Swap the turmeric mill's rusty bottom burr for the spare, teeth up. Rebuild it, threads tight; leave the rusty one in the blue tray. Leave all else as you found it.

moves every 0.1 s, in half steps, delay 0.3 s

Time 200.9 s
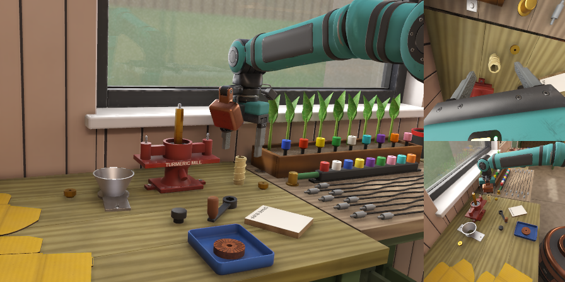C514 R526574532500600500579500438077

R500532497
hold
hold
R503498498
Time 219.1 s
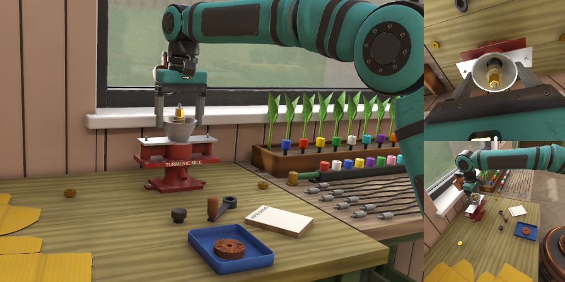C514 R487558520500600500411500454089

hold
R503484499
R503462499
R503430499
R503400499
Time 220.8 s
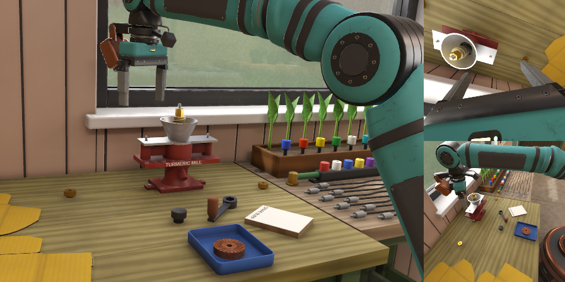C514 R462547508501600500453501412110

R407606449501442502500
R413610452500444502500
R425608458500446502500
R439608466500452500500
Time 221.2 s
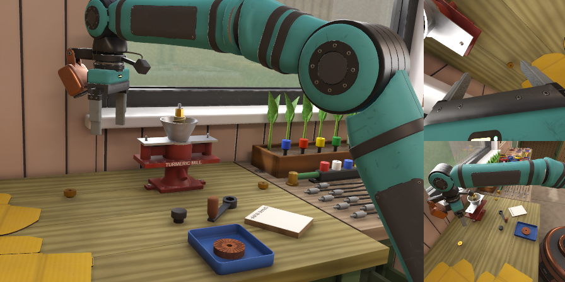C514 R446562499501600500485500401110

R457592476500460500500
R476572483500470500500
R489548492
R497526495500490502500
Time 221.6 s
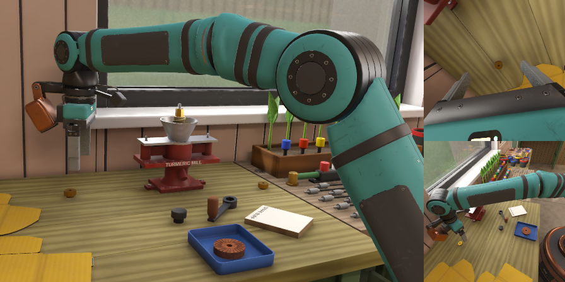C514 R434580493500600500514500401110

R500508498
hold
hold
hold
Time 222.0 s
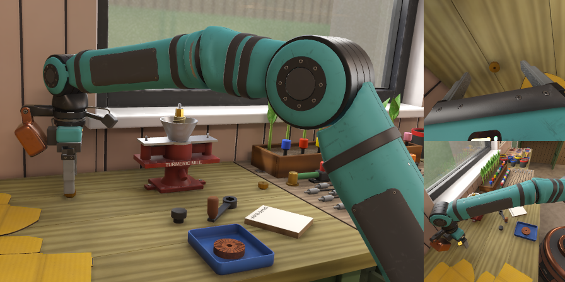C514 R431588492500600500524500403110

hold
R502510499500500500460
R502524499500500500460
R502532499500500500460
R502530499500500500464
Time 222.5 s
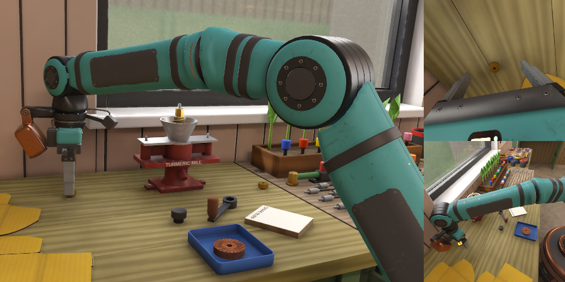C514 R431588492500600500525500403097

R502518499
hold
hold
hold
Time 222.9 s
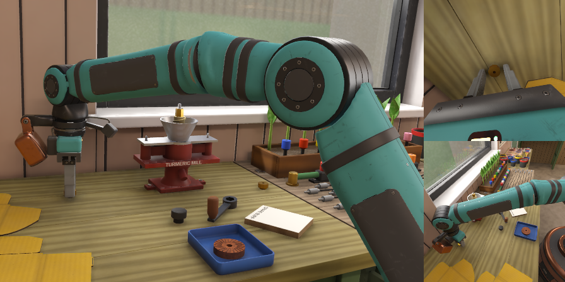C514 R431593492500600500525500403040

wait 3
R502498499500500500461
hold
hold
R502496500
R502486500500498500500
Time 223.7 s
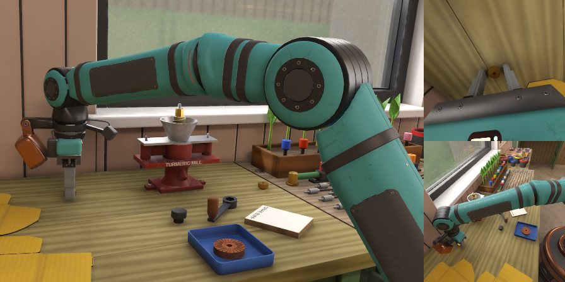C514 R431594492500600500525500403029

R504466501500492500500
R513436505500474500500
R530406512499448502500
R548388522500424500500
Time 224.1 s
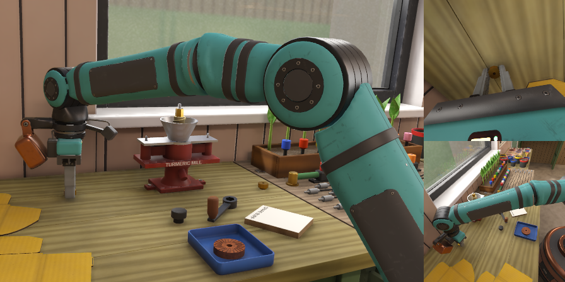C514 R431593492500600500526500403023

R564380530500410500500
R573382537500404500500
R582386540500400500500
R588390542500398500500
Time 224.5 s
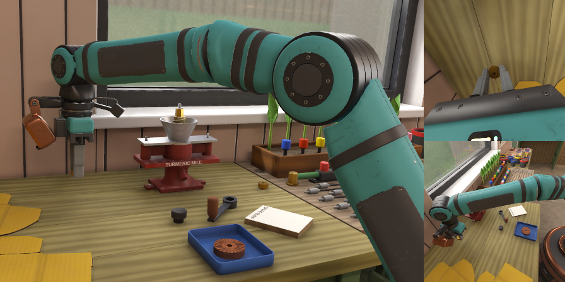C514 R437578495500600500556500417023

R592396544500394500500
R596400547500390500500
R600408548500382500500
R596428548500378500500
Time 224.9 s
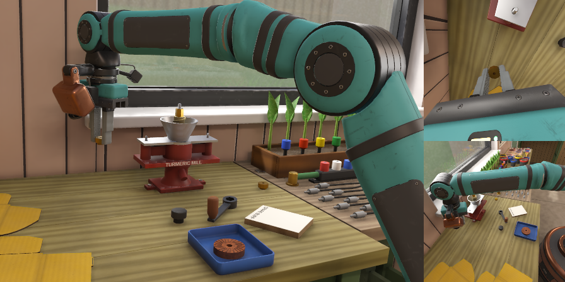C514 R449561501500600500591500457023

R589456542502374500500
R569496532502394498500
R543538521502428498500
R520560510501462498500
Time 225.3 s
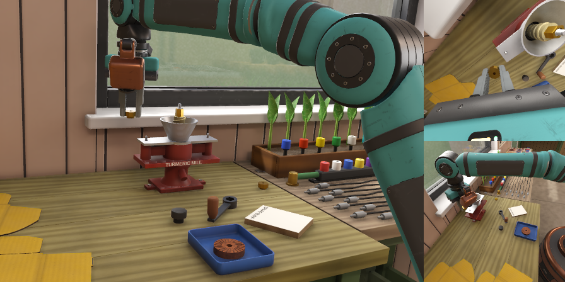C514 R464549509499600499598501520023

R508560502
R505542498
hold
R504506498
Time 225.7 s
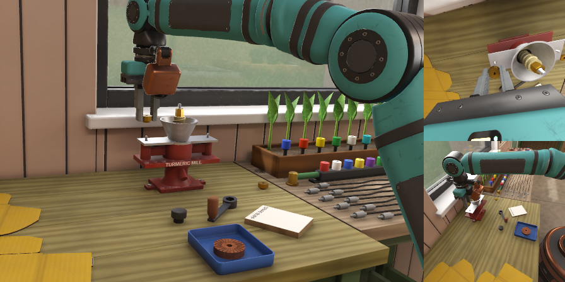C514 R469556512500600500587500550023

hold
hold
hold
R501504498
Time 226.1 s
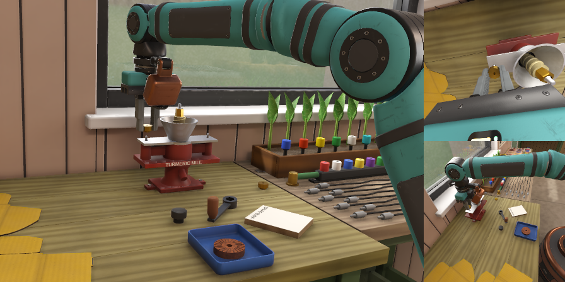C514 R469559511500600500587500550023

R500512500
R500516500
R502516501
R503514499
R503512499499508502500
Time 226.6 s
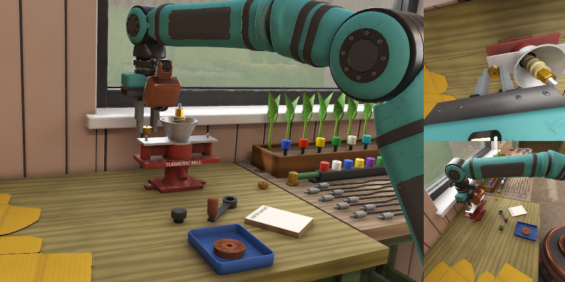C514 R469561511500600500587500550023

R503510499499544502500
R503504499500588500500
R503500499500624500500
R503500499500642500500
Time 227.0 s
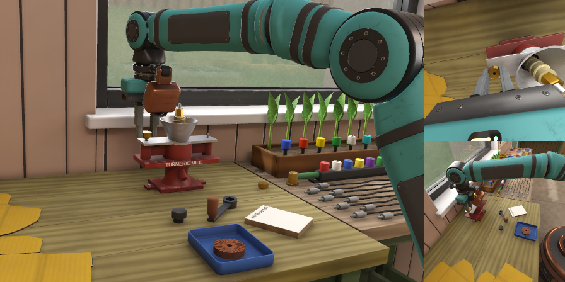C514 R469564511500600500589500546023

R502500498500648500500
R502500498500650500500
R502500500500650500500
R502500499500650500500
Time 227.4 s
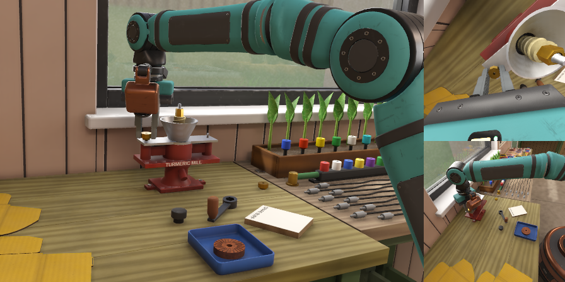C514 R469564511500600500598500479023

R502500499500648500500
R501500499500648500500
R503500499500648500500
R503500499500650500500
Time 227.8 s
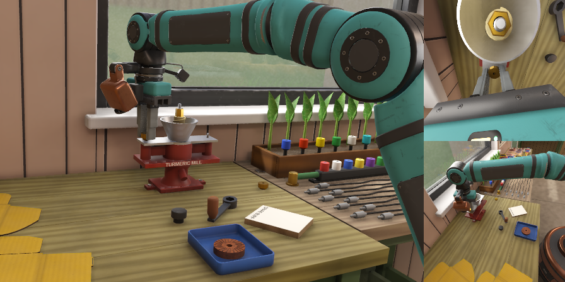C514 R469564511500600500553500415023

R502500498500650500500
R502500498500650500500
R501500498500650500500
R502500499500650500500
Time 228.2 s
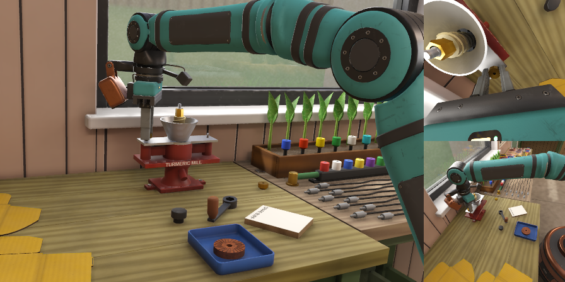C514 R469564511500600500476500403023

R502500499500650500500
R501500499500650500500
R501500498500648500500
R501500498500648500500
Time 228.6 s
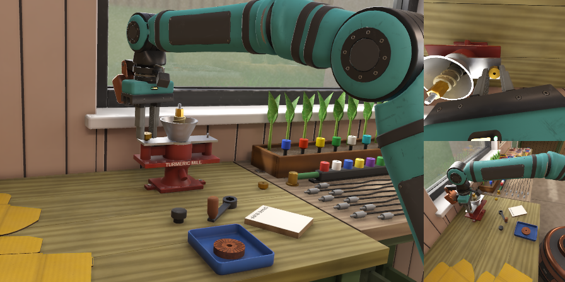C514 R469564511500600500413500450023

R502500500500642500500
R502500500500606500500
hold
hold
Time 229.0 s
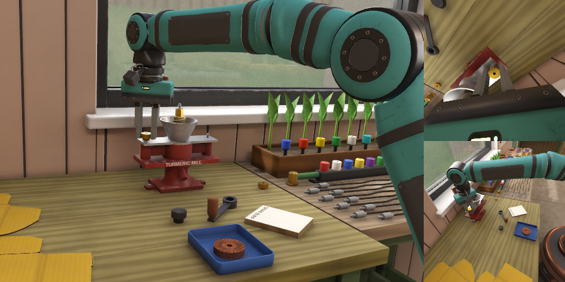C514 R469564511500600500404500527023

hold
hold
hold
R502500499500500500512
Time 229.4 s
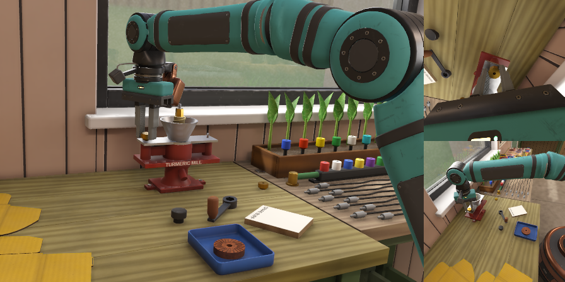C514 R469564511500600500414500551023

hold
hold
hold
R503494498501474502500
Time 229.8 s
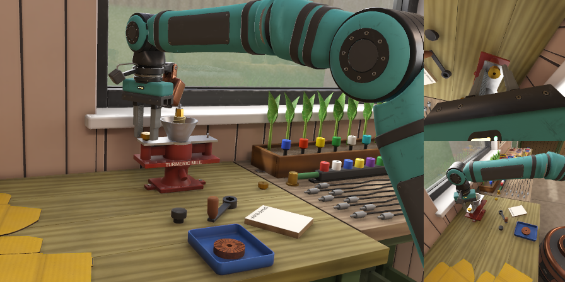C514 R469565511501600500414501552035

R502496499500430500500
R502496499500386500500
R502496499500360500500
R502496499500348500500
R504496498500346502500
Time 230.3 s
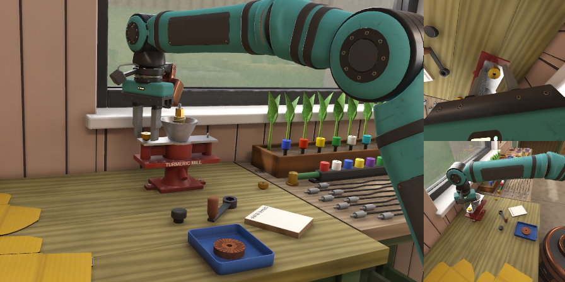C514 R469564511500600500406500535035

R504496499500344502500
R503496499499344502500
R503496499500344500500
R503496500500344500500
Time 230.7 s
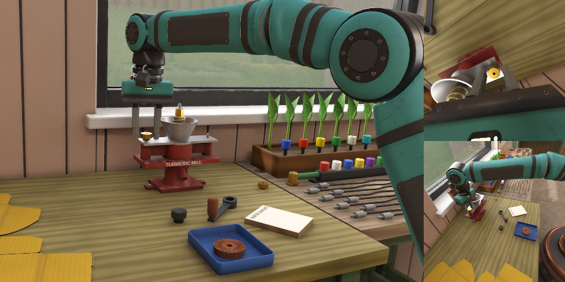C514 R469564511500600500409501457035

R502496499500344500500
R502496499500344500500
R502496500500344500500
R502496500500344500500
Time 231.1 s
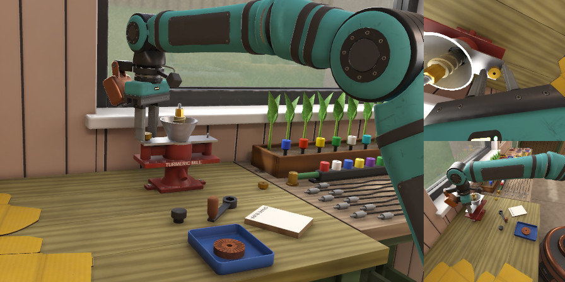C514 R469564511500600500471500404035

R502496499500344500500
R503496499500344500500
R504496498500344500500
R503496497500344500500
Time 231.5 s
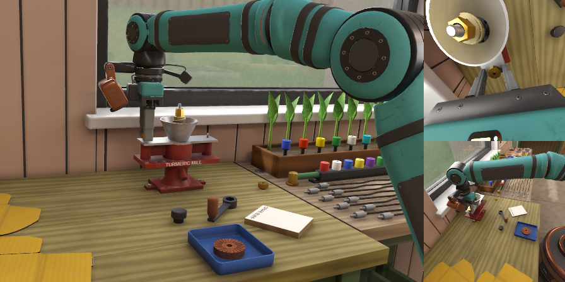C514 R469564511500600500552500414035

R502496499500368500500
R502496499500412500500
hold
hold
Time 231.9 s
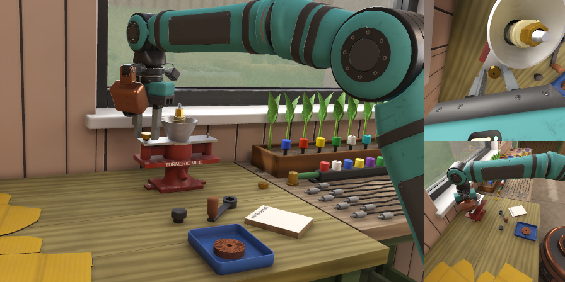C514 R469564511500600500598500481035

hold
hold
R502496498500500500465
hold
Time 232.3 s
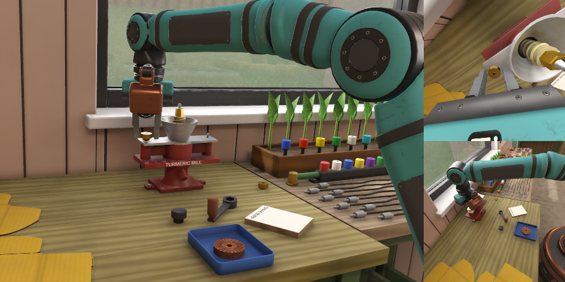C514 R469564511500600500600500509035

hold
hold
R502496498500508500500
R502496498500548500500
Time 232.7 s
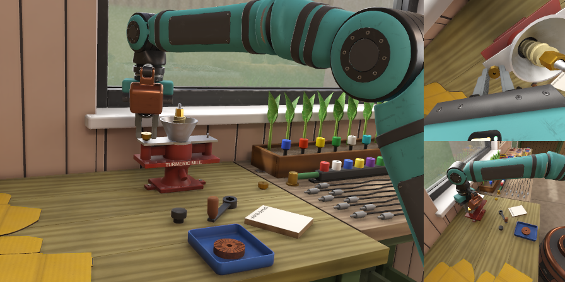C514 R469564511500600500600500509023

R502496498500592500500
R502496498500630500500
R502496498500648500500
R502496499500654500500
R502496499500656500500
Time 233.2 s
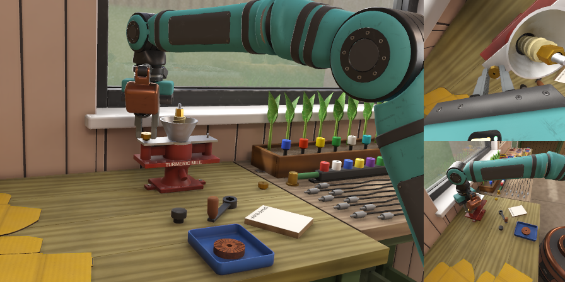C514 R469564511500600500598500482023

R502496499500656500500
R501496498500656500500
R503496499500656500500
R502496499500656500500
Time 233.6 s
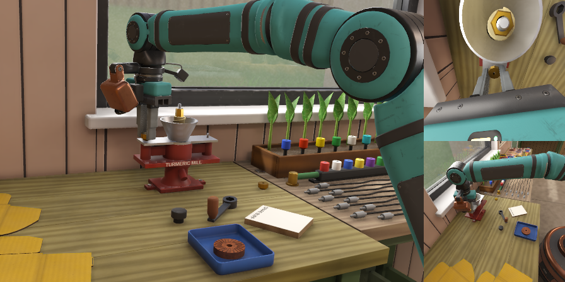C514 R469564511500600500554500416023

R502496500500656500500
R502496500500656500500
R502496499500656500500
R502496499500656500500
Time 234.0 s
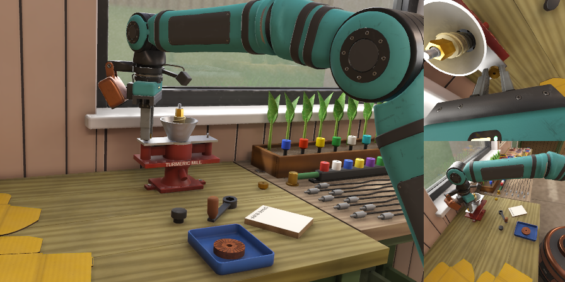C514 R469564511500600500474500403023

R501496499500656500500
R503496499500656500500
R503496499500656500500
R502496500500650500500
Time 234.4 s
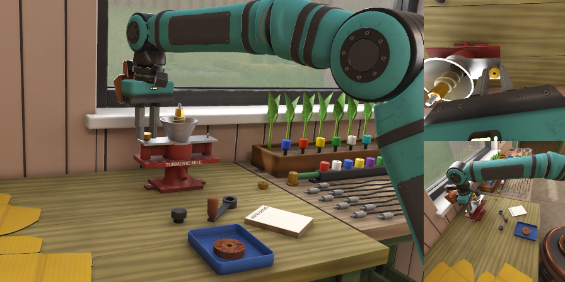C514 R469564511500600500411500455023

R502496500500610500500
R502496499500564500500
R502496499500526500500
hold
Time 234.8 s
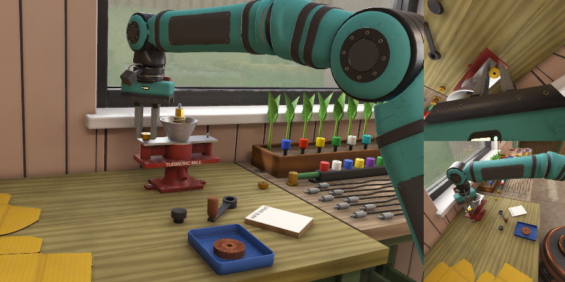C514 R469564511500600500406500535023

hold
hold
hold
R503496501500500500512
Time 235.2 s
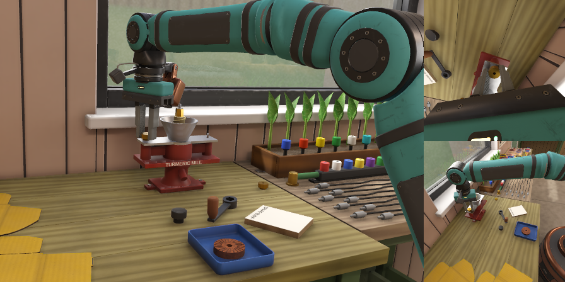C514 R469564511500600500414500552023

hold
hold
hold
R503498498500474500500
R503498498500430500500
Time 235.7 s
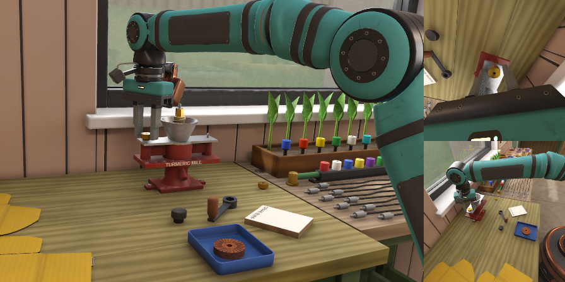C514 R469564512500600500414500552035

R503498498500386500500
R501496497501360502500
R501496498501348502500
R502496498500346502500
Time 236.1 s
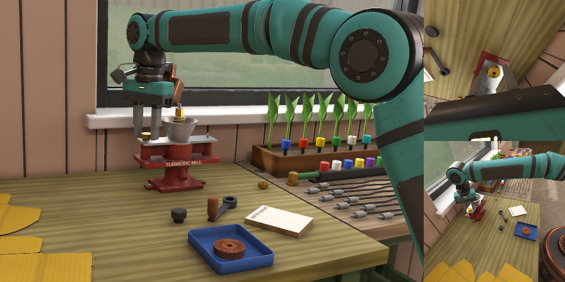C514 R469564511500600500406501535035

R502496498500344500500
R503496499500344500500
R503496499500344500500
R503496500500344503500
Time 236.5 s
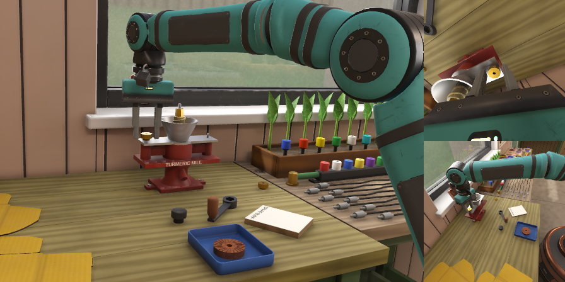C514 R469564511500600500409500458035

R503498500500344503500
R502498499501344502500
R502498498500344500500
R502496498500344500500
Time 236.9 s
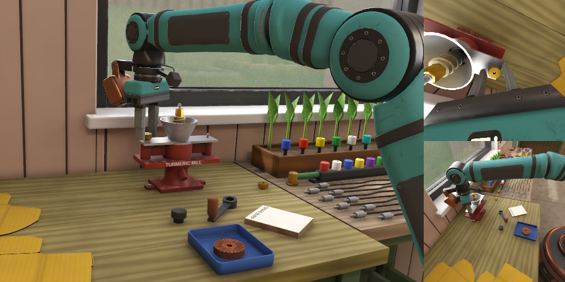C514 R469564511500600500471500404035

R502496499500344500500
R503496499500344500500
R503496500500344500500
R502496499500344500500
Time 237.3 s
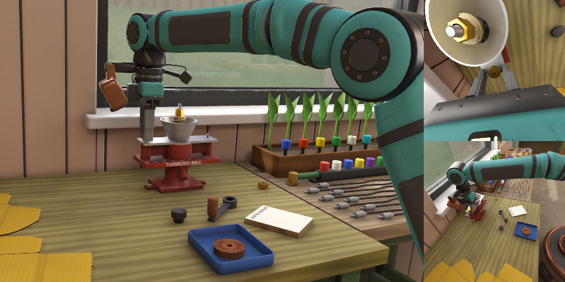C514 R469564511500600500552500414035

R502496499500368500500
R502498499500412500500
hold
hold
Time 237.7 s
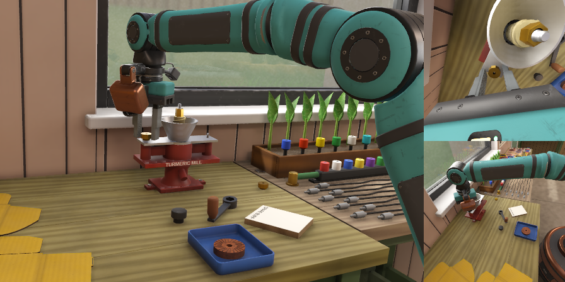C514 R469564511500600500598500481035

hold
hold
R502496498500500500465
hold
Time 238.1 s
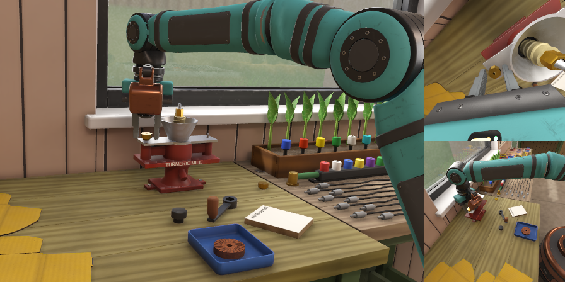C514 R469564511500600500600500509035

hold
R502496498
R502496498500508500500
R502496498500548500500
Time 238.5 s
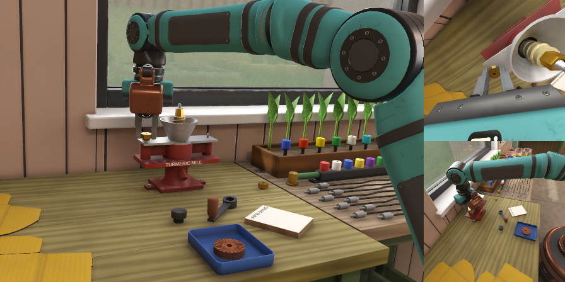C514 R469564511500600500600500509023

R502496498500592500500
R502496498500630500500
R502496498500648500500
R502496499500654500500
R502496499500656500500
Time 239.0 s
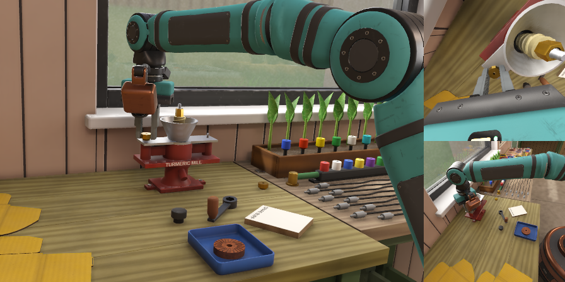C514 R469564511500600500596500473023

R502496499500656500500
R501496498500656500500
R503496499500656500500
R502496499500656500500
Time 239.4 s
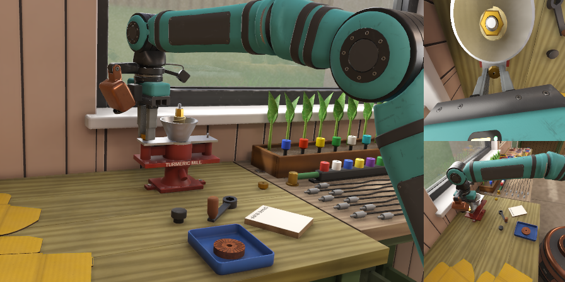C514 R469564511500600500545500411023

R502496498500656500500
R502496500500656500500
R502496499500656500500
R502496499500656500500
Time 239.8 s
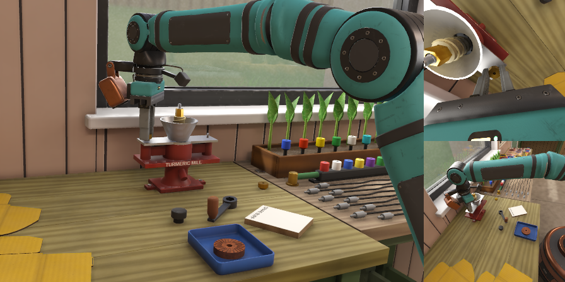C514 R469564511500600500464500407023

R501496499500656500500
R503496499500656500500
R503496499500656500500
R502496498500648500500
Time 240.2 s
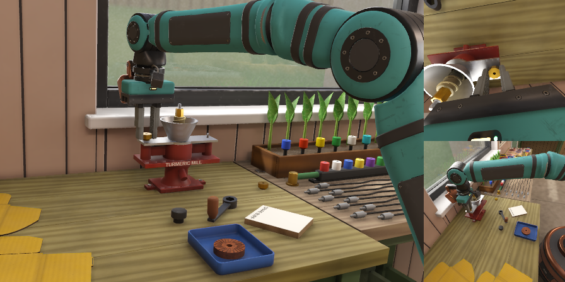C514 R469564511500600500407500464023

R502496500500610500500
R502496499500564500500
hold
R502496499500508500500
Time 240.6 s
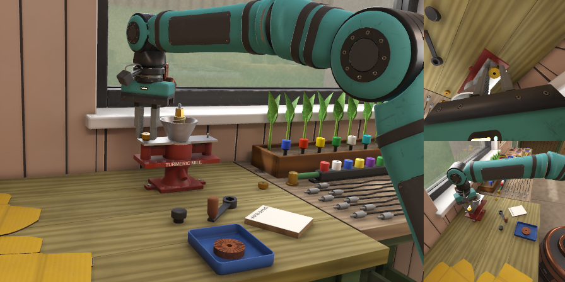C514 R469564511500600500409500541023

hold
hold
hold
R502496499500500500512
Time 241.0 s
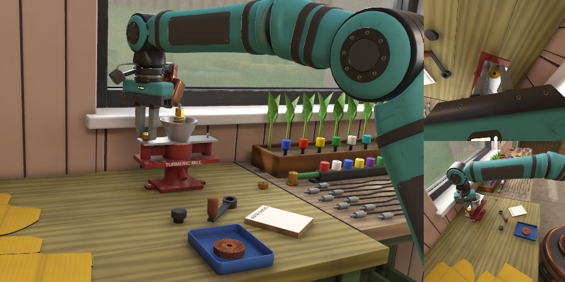C514 R469564511500600500414500551023

hold
hold
hold
R503498498500474500500
R503498498500430500500
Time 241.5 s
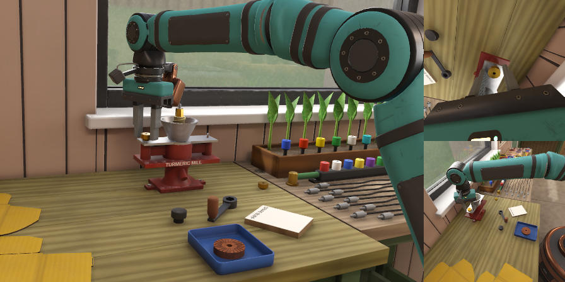C514 R469564511500600500414500552035

R503496498500386500500
R502496499501360502500
R502496499501348502500
R502496500500346502500
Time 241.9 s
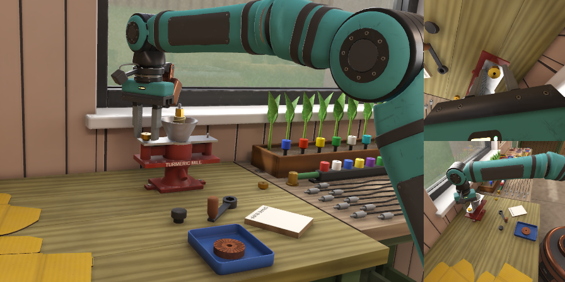C514 R469564511501600500404501527035

R504496499500344500500
R503496499500344500500
R503496499500344500500
R501498499500344500500
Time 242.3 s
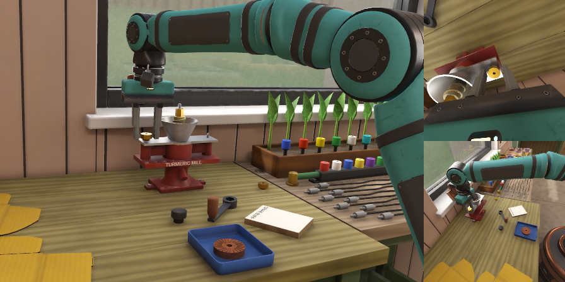C514 R469564511500600500414500448035

R502498499500344500500
R504498498500344500500
R504496499498344500500
R504496498498344502500
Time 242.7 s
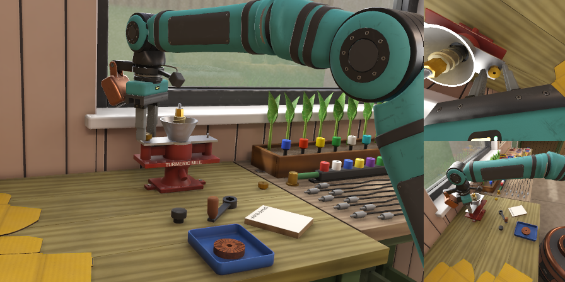C514 R469564511500600500481500402035

R502496499500344502500
R503496499499344502500
R503496500500344500500
R502496499500344500500
